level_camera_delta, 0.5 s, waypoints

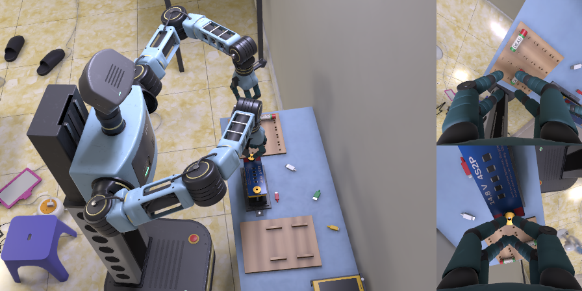R -5 1303 955, 2 100 7, -97 0 22, 6, tips 18 -11 131, 19 12 131, -19 4 130, -19 -5 130. L -18 1260 1146, 0 100 -1, 62 -1 -79, 17, tips 19 17 131, 19 -17 131, -19 -17 130, -19 17 131. Base. Camera 1411, -7 80 60, 100 9 0

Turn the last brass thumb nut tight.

R506503498501545500494t500531480i500457466m500463467r500537468 L500500500500500500499t500500500i500499500m500500500r500499500 B500500500
